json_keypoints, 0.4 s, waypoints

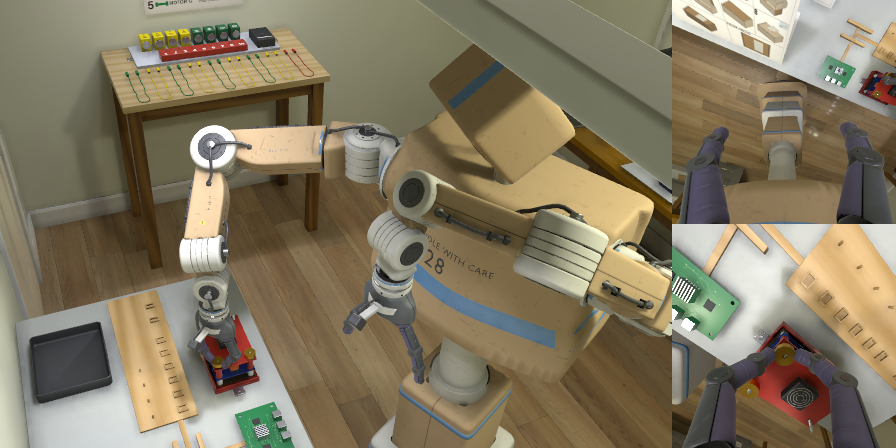R 317 -413 915, 0 0 -100, 25 -97 0, 20, tips 0 -18 145, 0 19 147. L 284 -21 1233, 0 0 -100, 0 -100 0, 126, tips 0 75 146, 0 -74 147. Base. Camera 925 390 2095, -60 -50 -62, -66 75 5
{"right": {"points": [317.6, -413.0, 1035.3, 312.4, -394.1, 915.2, 322.5, -432.8, 915.4], "thumb": [0.0, -17.8, 145.3], "index": [0.0, 18.9, 146.5]}, "left": {"points": [283.9, -21.2, 1352.8, 283.6, -94.0, 1232.7, 283.6, 52.1, 1233.0], "thumb": [0.0, 74.6, 146.0], "index": [0.0, -74.0, 146.6]}, "base": [0.0, 0.0, 0.000]}

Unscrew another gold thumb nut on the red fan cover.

{"right": {"points": [317.0, -413.2, 1035.3, 326.3, -391.0, 915.3, 308.6, -436.1, 915.3], "thumb": [0.0, -22.7, 145.3], "index": [0.0, 22.7, 146.7]}, "left": {"points": [283.4, -21.4, 1353.1, 283.3, -94.3, 1233.0, 283.3, 51.8, 1233.2]}}
